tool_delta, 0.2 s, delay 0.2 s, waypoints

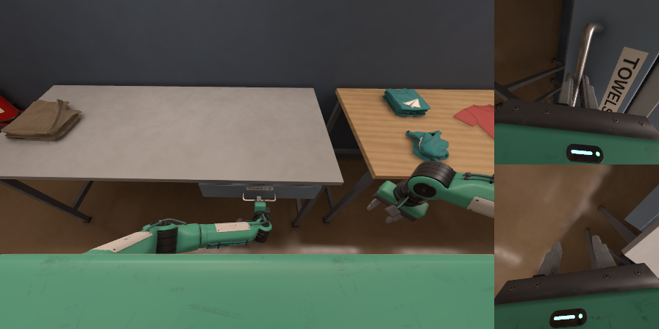R 438 590 226, 0 100 -1, -71 1 70, 50. L 57 857 393, 1 51 86, 0 -86 51, 12. Base. Head 0 54. Camera 1540, 0 81 58, 100 0 0

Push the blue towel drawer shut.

R500501500 L499501504500500500488 B500499500
